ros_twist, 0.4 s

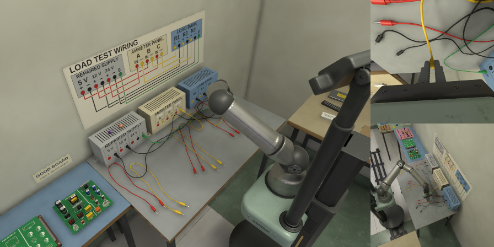R 518 -250 907, 1 -50 -87, 100 3 -1, 10. Base. Camera -112 799 1868, 51 -54 -67, -73 -68 -1

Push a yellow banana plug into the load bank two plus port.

twist: {linear: {x: 0.203, y: -0.038, z: -0.019}, angular: {x: 0.01, y: 0.01, z: 1.62}}
gripper: {position: 0.000}
cmd_vel: {linear: {x: 0.000, y: 0.000}, angular: {z: 0.000}}
